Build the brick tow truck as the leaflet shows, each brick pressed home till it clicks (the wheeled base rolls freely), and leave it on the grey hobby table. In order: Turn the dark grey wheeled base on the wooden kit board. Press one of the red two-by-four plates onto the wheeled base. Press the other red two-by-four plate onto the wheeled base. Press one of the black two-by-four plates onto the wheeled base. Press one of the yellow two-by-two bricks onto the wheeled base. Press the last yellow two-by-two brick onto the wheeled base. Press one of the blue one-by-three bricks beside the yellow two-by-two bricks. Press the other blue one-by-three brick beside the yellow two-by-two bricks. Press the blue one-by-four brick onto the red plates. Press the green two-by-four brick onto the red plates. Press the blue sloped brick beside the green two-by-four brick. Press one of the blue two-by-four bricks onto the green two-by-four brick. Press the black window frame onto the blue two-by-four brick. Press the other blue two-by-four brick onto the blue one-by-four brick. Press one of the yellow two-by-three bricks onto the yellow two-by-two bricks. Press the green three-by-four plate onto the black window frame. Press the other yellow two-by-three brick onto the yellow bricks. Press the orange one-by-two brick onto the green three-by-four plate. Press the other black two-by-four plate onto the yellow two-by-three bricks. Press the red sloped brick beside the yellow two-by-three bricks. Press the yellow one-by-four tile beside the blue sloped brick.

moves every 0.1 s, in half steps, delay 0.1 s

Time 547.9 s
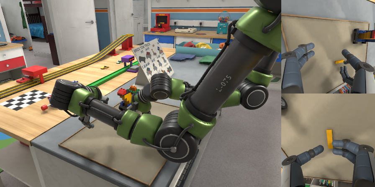C524 R494621438485598512578519441019t500481629i512517630m488517631e601582429 L454603426502589545553461575072t500546646i512457646m488456646e523576356

L487496455443396462500
L484498448447390474500
L482498444452390486500
L484496445461402498500
L485496451472422504500
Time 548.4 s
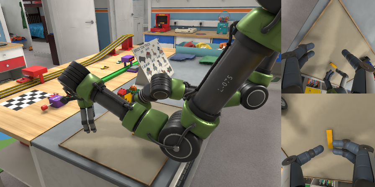C524 R494621438485598512578519441019t500481629i512517630m488517631e601582429 L451603415504599510479491597072t500546646i512457646m488456646e526577357

L493498467482450507500
L496498482
R502498501 L500500493496492502500
hold
L503498500
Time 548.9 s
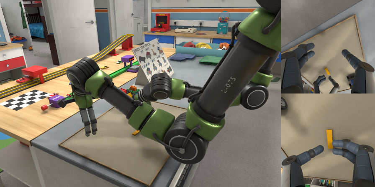C524 R494621438485598512578519441019t500481629i512517630m488517631e601582429 L449603409499600501453499588072t500546646i512457646m488456646e529578357

hold
R503498500
hold
R504498501 L503500502
hold
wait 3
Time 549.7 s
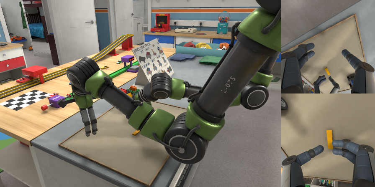C524 R494621438485598512578519441019t500481629i512517630m488517631e602582429 L449603410500600500453499588072t500546646i512457646m488456646e529578357

R503518500 L503498500
R502536501
R502548501
R502544501
R503532500
R501518498
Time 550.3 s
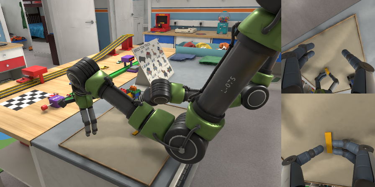C524 R494628438485598512578519441019t500481629i512517630m488517631e602583429 L449603410500600501453499588072t500546646i512457646m488456646e529578357

R503508500
hold
R503500500
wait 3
Rt500504500i500496500m500496500
Rt500505500i500495500m500495500
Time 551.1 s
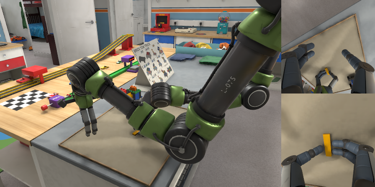C524 R494630438485598512578519441019t500481629i512517630m488517631e602583429 L449603410500600501453499588072t500546646i512457646m488456646e529578357

Rt500505500m500495500
Rt500505500i500495500m500495500
Rt500505500i500495500m500495500
Rt500499500i500498500m500500499
Rt500500499i500500499m500499498
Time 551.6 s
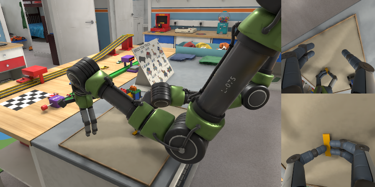C524 R494630438484598512578519441006t500488630i512512631m488511632e602583429 L449603410500600501453499588072t500546646i512457646m488456646e529578357

Rm500499499
R500498500
Rt500501500
R502496501i500499500
hold
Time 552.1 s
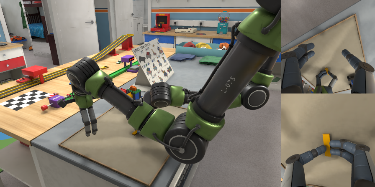C524 R494630438485598512578519441007t500488629i512512630m488511631e602583429 L449603410500600501453499588072t500546646i512457646m488456646e529578357

R503496500
R503496500
hold
R503494500
R502494501
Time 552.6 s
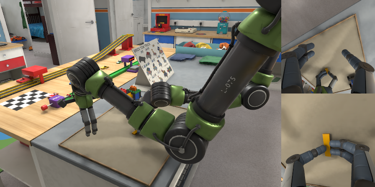C524 R494629438485598512578519441007t500488629i512511630m488511631e602583429 L449603410500600501453499588072t500546646i512457646m488456646e529578357

R502490501
R502484501
R501466498
R502444501499504502500
R501420516492524507500
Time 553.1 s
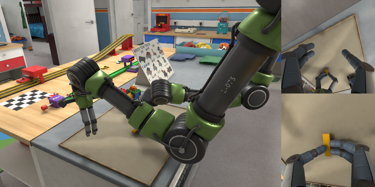C524 R494626438485598512578519441007t500488629i512511630m488511631e602583429 L449603410500600501453499588072t500546646i512457646m488456646e529578357

R505406534486552512500
R506414552478582519500
R507432563472602524500
R506452568467612527500
R507464570463616532500
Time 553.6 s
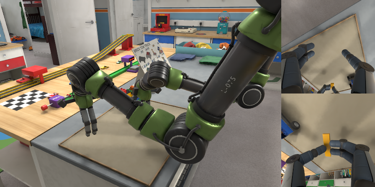C524 R494611446478597507542516411007t500488629i512511630m488511631e598582430 L449603410500600501453499588072t500546646i512457646m488456646e529578357

R506472568459616534500
R508478566457614537500
R507482563453610539500
R510484560449608541500
R508484559445604543500
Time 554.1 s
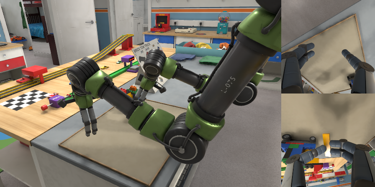C524 R495605460458591503464487408007t500488629i512511630m488511631e594580434 L449603410500600501453499588072t500546646i512457646m488456646e529578357

R509484557440602545500
R509486557436598544500
R509486557430594545500 L502498504
R508484559425590543500 L502498527498502499500
R508484559420588539500 L501498558498504499500
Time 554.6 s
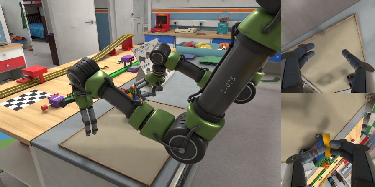C524 R496602471434575505429439466006t500488629i512511630m488511631e597581439 L449603410500600501453499588072t500546646i512457646m488456646e529578357

R508482559413586532500 L500500596497508500500
R507484560407584523500 L500500623497512500500
R504482561402580516500 L500500638497516500500
R504480561400578509500 L503500645497520500500
R504480561400578502500 L510500646496522499500
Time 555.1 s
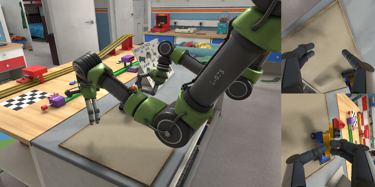C524 R496599483424564506446431549006t500488629i512511630m488511631e599581445 L449603431500600498460502591072t500546646i512457646m488456646e524574366

R504478561402576493500 L518500645496522499500
R504480561403576479500 L539500637496522499500
R502482560404574467500 L559500630498522499500
R502486560407574457500 L583502616498520499500
R502492560412574451500 L601504602498520499500
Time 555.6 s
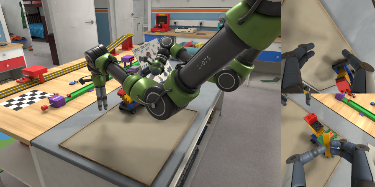C524 R497596496433574499485488598006t500488629i512511630m488511631e595577457 L455604459501600495474505596072t500546646i512457646m488456646e518564383

R501504561417574444500 L611512589497516498500
R501522558422574441500 L609522578498514499500
R500556550432564438500 L582532555
R499586537445548440500 L547536531500506500500
R500592520462528451500 L518534509
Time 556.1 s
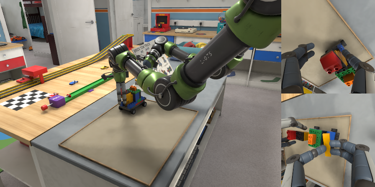C524 R497601508461590479539537584006t500488629i512511630m488511631e586568471 L475608476501600493484507598072t500546646i512457646m488456646e525562392

R500580507478514466500 L504528501
R501554498489506482500 L501522496
R502532497496502492500 L501516496
R502514497
R501506498501500498500
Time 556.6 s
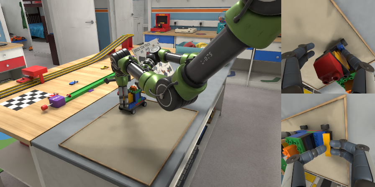C524 R498614510477592468554539574006t500488629i512511630m488511631e580560478 L476612477501600493485507599072t500545646i512457646m488456646e526562392

L501508496
Lt500499500
hold
hold
hold
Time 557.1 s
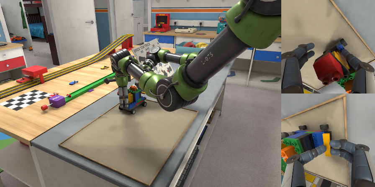C524 R498615510478592468554539574006t500488629i512511630m488511631e579560478 L476613477501600494485506599071t500545645i512457646m488456646e526563391

hold
R500498497 Lt500501500
R498498496
hold
hold
Lt500501501
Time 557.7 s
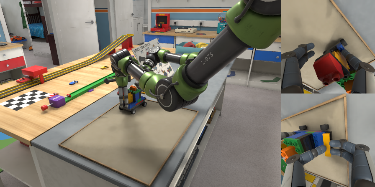C524 R497615509477592469554539574006t500488629i512511630m488511631e579560478 L476613477501600494485506599071t500545645i512457646m488456646e526563391

hold
hold
hold
R501508496498500506500
R503518492497502510500
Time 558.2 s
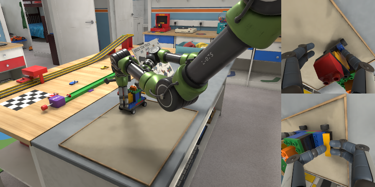C524 R497615509477592469554539574006t500488629i512511630m488511631e579560478 L476612477501600494485506599071t500545646i512457646m488456646e526563391

R503522492497502510500
R502516494
R501510496
R500506497499500502500
R500506497
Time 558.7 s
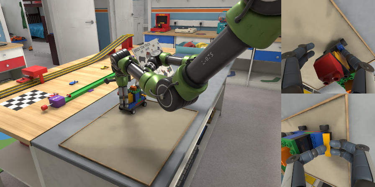C524 R497618508473590467553543573006t500488629i512511630m488511631e581561477 L476612477501600494485506599071t500545646i512457646m488456646e526563391

hold
R501502498
hold
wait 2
Rt500499500m500499500
R501496498t500498500i500502500m500502500
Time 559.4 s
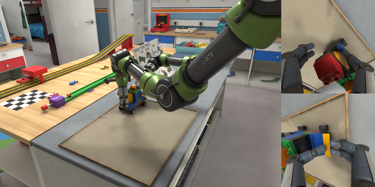C524 R497619509472590467553543573006t500488629i512511630m488511631e580561478 L476612477501600494485506599071t500545646i512457646m488456646e526563391

R503494500t500497500i500503500m500503500
R503490502t500493500i500508500m500508500
R505484504t500485500i500515500m500515500
R505478506t500479505i500522506m500522505
R508474509501500498500t500476516i500522515m500522514 Lt500502500
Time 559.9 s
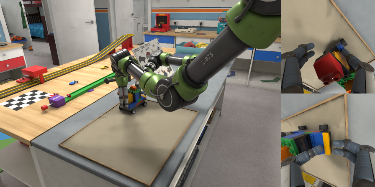C524 R498618509472590467553543573029t500476630i512522631m488522631e581561478 L476612477501600494485506599071t500545646i512457646m488456646e526563391

R508476509506500495500i500514513m500514513
R508482509512500491500
R507486508515500487500i500504504m500505504
R508490506519500485500t500499501
R507488508523500480500i500503501
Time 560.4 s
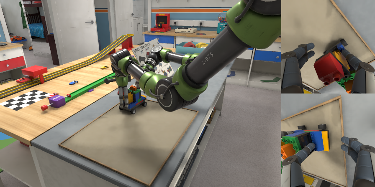C524 R500614511477593472555536576070t500455645i512542646m488542646e581562477 L476613477501600494485506599072t500545645i512457646m488456646e526563391

R508488509528500476500
R507484510533500473500
R508484509537500471500
R510486510537500471500 Lt500501500
R508488509533500473500 Lt500501501
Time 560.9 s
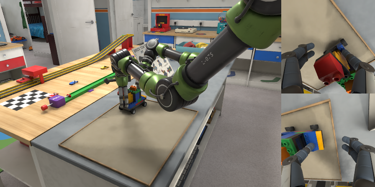C524 R502612514494600493559509580072t500455646i512544646m488544647e579562474 L476613477501600494485506599072t500545645i512457646m488456646e526563391

R508492509526502479500
R507496508519502485500
R505498506514500488500
R506500505512500491500 Lt500501500
hold
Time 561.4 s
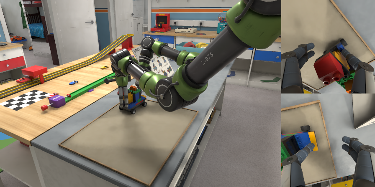C524 R503611516507599509559489580072t500455646i512544646m488544647e576563471 L476612477501600494485506599072t500545646i512457646m488456646e526563391

hold
hold
hold
R498504499
R498510499
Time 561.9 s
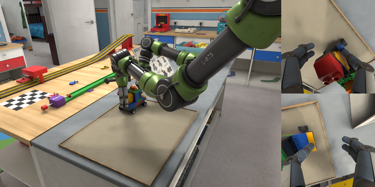C524 R504611517508599511559486579072t500455646i512544646m488544647e576563470 L476612477501600494485506599071t500545646i512457646m488456646e526563391

R500516497498500499500
R501518498
R502518497
R504518498
R504522498
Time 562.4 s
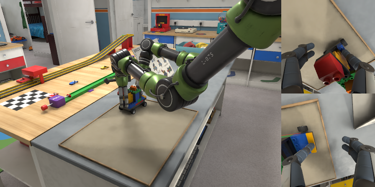C524 R504613517508599510559487580072t500455645i512544646m488544647e576562470 L476612477501600494485506599072t500546645i512457646m488456646e526563391

R504524498
R504520498t500499500
R504518498
R503510500 Lt500499500
R503502500
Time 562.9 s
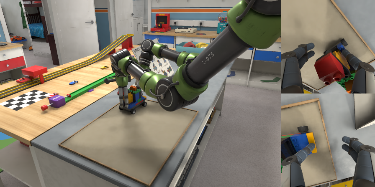C524 R504614517507599509559488580071t500457645i512544646m488544647e576562470 L476612477501600494485506599072t500546645i512457646m488456646e526562392

R502496501t500497501
R502490501
R500480500t500498501 Lt500500501
R501472498
R501474498t500501500 Lt500501501
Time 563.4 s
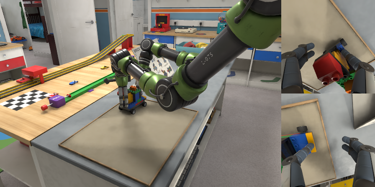C524 R504613517509599510559487580074t500453646i512544646m488544647e576562470 L475612477501600494485506599071t500544645i512457646m488456646e526563391

hold
L502508494
Lt500501500
hold
hold
R510476497502502501500 L502494494
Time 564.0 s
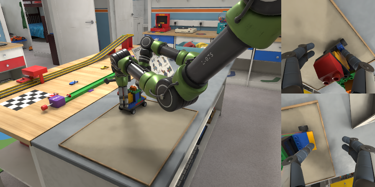C524 R504610517509599511559486580073t500454646i512544646m488544647e576562470 L476612477501600494485506599071t500545646i512457646m488456646e526563391

R524452498505504504500 L501480496
R551430499510508510500 L502458497
R581420499516510515500 L501434498
R602416497520514520500 L502408494
R612418498525516524500 L502390487500498500500t500499500
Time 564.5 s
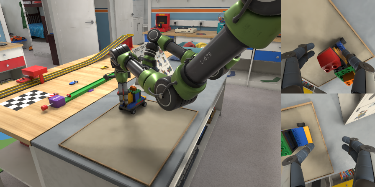C524 R512600517504599516563485576073t500454646i512544646m488544647e581567468 L476606477501600493485507599072t500546646i512457646m488456646e526562392

R614420499525520527500 L501384468500496500500
R614422499527520528500 L502392444500494500500
R614422499525518529500 L506412416498492499500
R611424496524516528500 L506432396498490499500
R595434497517512521500 L507450382498488499500
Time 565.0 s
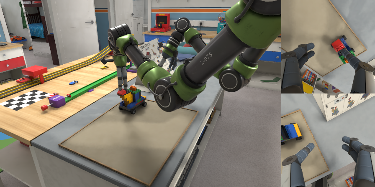C524 R534584518488593534575486565073t500454646i512544646m488544647e599578458 L476585468501600493482507598071t500545646i512457646m488456646e525562391

R575448497509510512500 L507462375498488499500
R546468500 L507468372498486499500
R523484500 L507472375498486499500
L507478392498486499500
R501498498501500498500 L505482414498490499500
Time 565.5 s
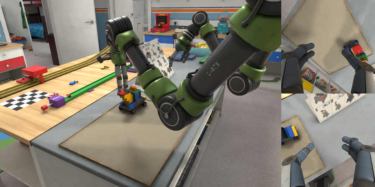C524 R546575518483590540579489560073t500454646i512544646m488544647e607581454 L477577444502600493473507596071t500545646i512457646m488456646e527570379

L506488446
L503494472500496500500
R501498498
L501500496
hold
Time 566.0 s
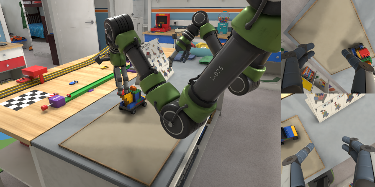C524 R546575518483590540579488560073t500454646i512544646m488544647e607581454 L478576435502600493469507595071t500545646i512457646m488456646e529573374

hold
hold
hold
L498500496
hold
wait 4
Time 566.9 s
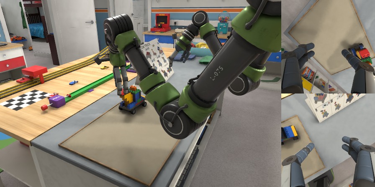C524 R546575518483590540579488560073t500454646i512544646m488544647e607581454 L478576435502600493469507595071t500545646i512457646m488456646e529573374

hold
hold
hold
hold
hold
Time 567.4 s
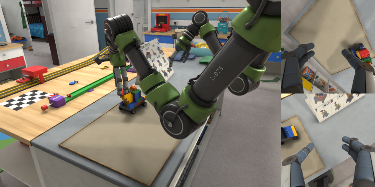C524 R546575518483590540579488560073t500454646i512544646m488544647e607581454 L478576435502600493469507595071t500545646i512457646m488456646e529573374

done
